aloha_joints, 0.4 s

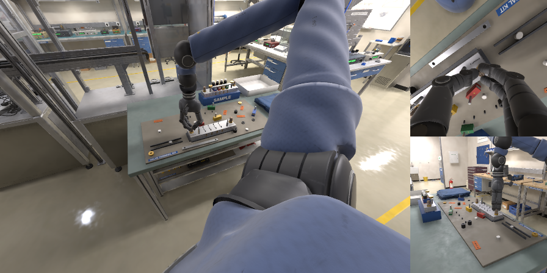R joints -31 120 24 128 -67 14 119, 558 -459 88, 0 0 -100, 90 43 0, 0, tips 0 -11 176, 15 8 177, -15 14 178. Torso joints 596. Base. Head -48 44. Camera 109 -69 586, 48 -53 -70, -74 -67 0
[-0.544, 2.089, 0.426, 2.227, -1.163, 0.237, 2.078, 0.00, 0.000, -0.011, 0.176, 0.015, 0.008, 0.177, -0.015, 0.014, 0.178, 0.596, 0.000, 0.000, 0.000, -0.839, 0.766]

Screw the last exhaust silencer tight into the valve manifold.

[-0.565, 2.080, 0.460, 2.230, -1.181, 0.231, 2.791, 0.00, 0.000, -0.001, 0.173, 0.015, 0.004, 0.175, -0.015, 0.007, 0.175, 0.596, 0.000, 0.000, 0.000, -0.838, 0.766]
